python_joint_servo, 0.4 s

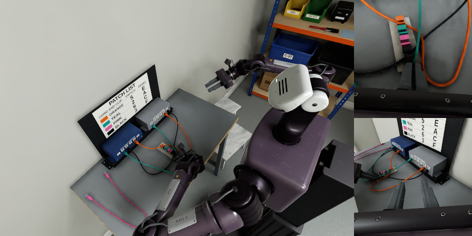R joints 107 103 -107 119 -31 32 -110, 480 -280 233, 53 75 -39, 82 -58 0, 30. L joints 60 53 -95 130 -24 -62 -76, 436 67 22, 67 -22 -71, -31 -95 0, 4. Torso joints 728. Base. Camera 83 458 965, 43 -49 -76, -79 -61 -6
right.servo_j([1.873, 1.793, -1.876, 2.082, -0.546, 0.566, -1.928])
right.gripper.move(0.030)
left.servo_j([1.047, 0.919, -1.667, 2.267, -0.412, -1.075, -1.325])
left.gripper.move(0.004)
torso.move(0.728)
base.move(0.000, 0.000, 0.000)

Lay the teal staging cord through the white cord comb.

right.servo_j([1.873, 1.793, -1.876, 2.083, -0.546, 0.565, -1.927])
left.servo_j([1.047, 0.920, -1.673, 2.270, -0.403, -1.080, -1.329])
left.gripper.move(0.000)
